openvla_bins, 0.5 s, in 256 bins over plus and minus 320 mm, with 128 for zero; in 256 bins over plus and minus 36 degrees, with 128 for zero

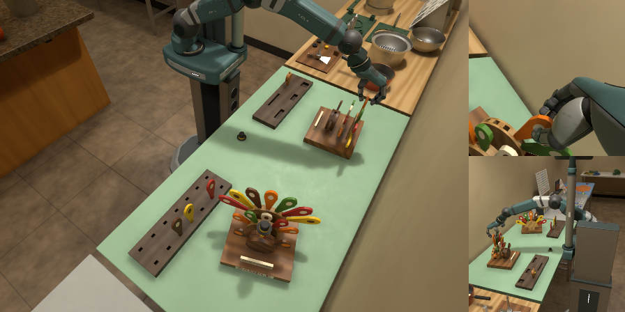R 494 -211 1039, 4 68 74, 93 25 -28, 24, tips 15 27 124, 21 66 125, 4 66 125. Base. Camera 920, 1 -60 -80

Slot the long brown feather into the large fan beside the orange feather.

110 104 116 146 148 140 63 128 128 128 128 128 128 128 128 128 128 128 128
